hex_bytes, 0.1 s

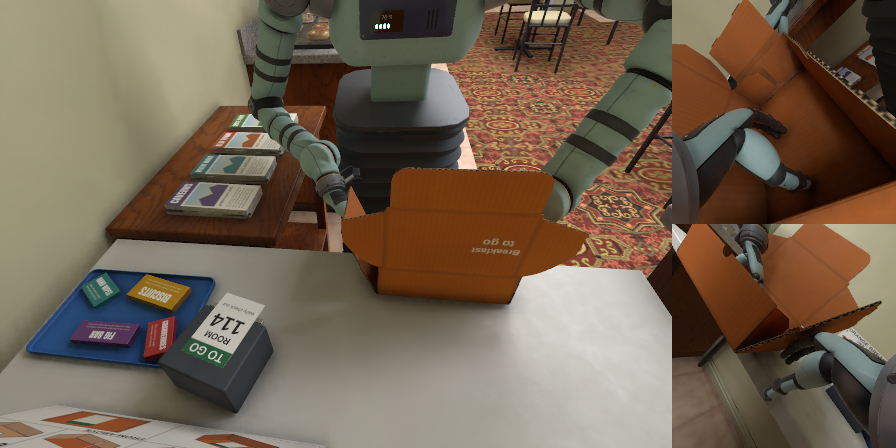R 10 522 542, 16 90 -41, 29 -44 -85, 48, tips 11 16 105, 18 75 104, 4 78 109. L 216 529 455, -1 100 0, 100 1 8, 65, tips 13 -1 104, 18 -78 105, 3 -79 105. Base. Camera 1324, -4 66 75, 100 6 0

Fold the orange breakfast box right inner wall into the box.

8078297D97AD808802B6A7F38028028037CE7E38017E67EC8008008008008008001C2800800800800800800800800800800800800
